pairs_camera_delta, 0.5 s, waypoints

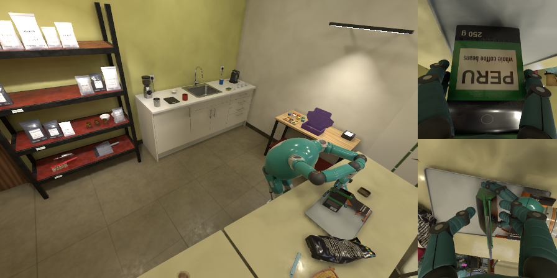R 977 378 1355, -9 80 60, 66 -40 64, 42, tips 0 -30 146, 12 29 146, -12 29 147. L 1003 489 1406, -53 84 -14, 77 41 -49, 126, tips 0 75 145, 12 -74 146, -12 -75 146. Base. Camera 1227, 8 -80 -59

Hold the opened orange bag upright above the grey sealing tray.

R: position x=+1 y=-12 z=-9 thumb thumb_x=+0 thumb_y=+0 thumb_z=+0 index index_x=+0 index_y=+0 index_z=+0 middle middle_x=+0 middle_y=+0 middle_z=+0 | L: position x=+33 y=-51 z=+9 rotation rx=+0.1 ry=-0.1 rz=-0.7 thumb thumb_x=+0 thumb_y=+0 thumb_z=+0 index index_x=+0 index_y=+0 index_z=+0 middle middle_x=+0 middle_y=+0 middle_z=+0 | base forward=+0 left=+0 turn_left=+0.0
